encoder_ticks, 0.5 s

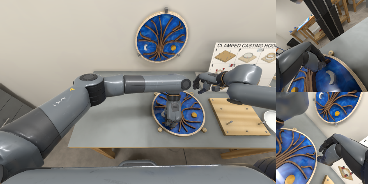R joints 94 110 -126 134 48 -26 50, 483 -332 133, 0 0 -100, 97 26 0, 16, tips 17 31 124, 25 62 125, 6 63 125, -13 40 66. L joints 72 4 -77 75 111 -87 -95, 343 -161 37, -7 1 -100, 100 7 -7, 0, tips 17 -39 123, 24 -55 125, 6 -55 124, -14 -42 56. Torso joints 738. Base. Camera 124 -2 604, 59 -1 -81, -2 -100 0
3117,3298,620,3567,2589,1756,2622,16,17,31,124,25,62,125,6,63,125,-13,40,66,2864,2093,1167,2898,3310,1057,965,0,17,-39,123,24,-55,125,6,-55,124,-14,-42,56,738,0,0,2048

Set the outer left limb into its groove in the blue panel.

3117,3298,620,3567,2590,1756,2621,16,17,31,124,25,62,125,6,63,125,-13,40,67,2860,2087,1164,2890,3304,1059,960,0,22,-66,111,23,-38,118,6,-42,117,-13,-42,56,738,0,0,2048
